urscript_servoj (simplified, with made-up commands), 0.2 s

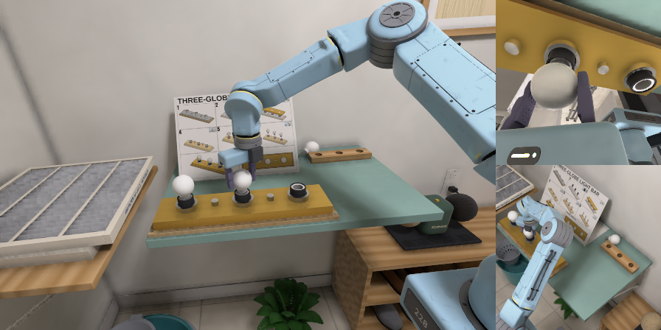R joints 81 54 61 95 -73 75 -144, 446 -383 107, 0 0 -100, -88 -47 0, 54. Torso joints 535. Camera 477 218 432, -4 -90 -43, -100 7 -6
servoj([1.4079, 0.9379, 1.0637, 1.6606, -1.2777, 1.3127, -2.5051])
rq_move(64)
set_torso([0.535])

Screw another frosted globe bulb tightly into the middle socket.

servoj([1.3507, 0.8584, 0.9268, 1.6846, -1.1216, 1.2069, -2.2522])
rq_move(98)
set_torso([0.536])
